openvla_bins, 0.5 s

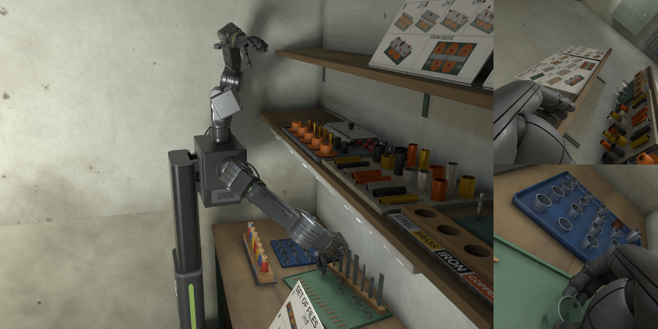R 312 438 1726, -2 95 32, -17 -32 93, 21, tips 12 21 104, 20 54 105, 5 54 106, -8 36 48, -18 34 44. L 30 -379 1490, 43 89 -16, -36 34 87, 81, tips 13 10 103, 18 -89 104, 3 -90 105, -11 -90 102, -24 -88 86. Base. Camera 1816, -2 -95 -32

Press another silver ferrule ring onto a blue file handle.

62 88 179 140 83 125 19 128 129 128 128 128 128 128 127 127 128 129 127 128 129 127 128 128 128 128 128 128 255 128 128 128 128 128 128 128 128 128 128 128 128 128 128 128 128 128 128
